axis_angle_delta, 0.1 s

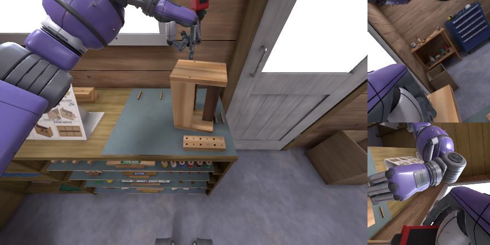R 651 -41 491, 64 17 -75, -24 97 2, 35, tips 5 19 124, 22 68 125, 5 71 125, -11 75 122. L 559 -14 355, 0 -26 -97, 0 97 -26, 0, tips 21 -44 80, 18 -48 125, 6 -43 75, -10 -41 66. Base. Head 1 49. Camera 161 1 501, 66 1 -75, 1 -100 0

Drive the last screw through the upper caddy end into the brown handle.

right position: -0.9 -1.1 0.0; rotation: 0.14 0.00 0.99 1.8; gripper: 2.1; thumb: 0.4 3.7 -1.2; index: -0.1 -1.8 -0.6; middle: -0.1 -1.2 -0.4; ring: 0.0 -0.6 -0.1
left position: 0.0 0.0 0.0; thumb: 0.1 0.0 0.0; index: 0.0 -0.1 0.0; middle: 0.0 0.0 0.0; ring: 0.0 0.0 0.0
